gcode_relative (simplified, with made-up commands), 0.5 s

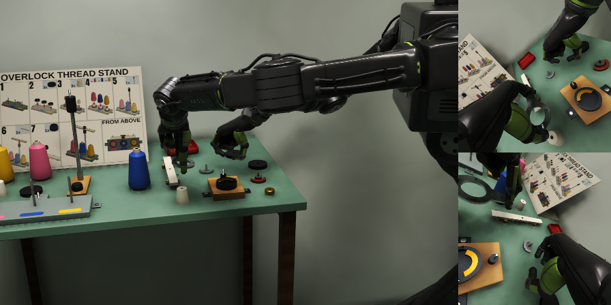R 519 -115 848, 8 -2 -100, 94 -32 8, 10, tips 17 29 106, 17 65 108, 7 43 74, -10 40 66, -22 39 60. L 609 30 890, -2 -1 -100, -30 95 0, 76, tips 15 -5 125, 23 -100 126, 6 -91 125, -10 -43 56, -22 -42 51. Base. Camera 285 1137 1332, 17 -92 -34, -98 -18 -1

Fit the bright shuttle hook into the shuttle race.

T1 G91 G1 X63.2 Y-17.5 Z-9.7 A-0.1 B-0.2 C-3.6 S10.5
T2 G91 G1 X0.0 Y0.0 Z0.0 A0.0 B0.0 C0.0 S60.4
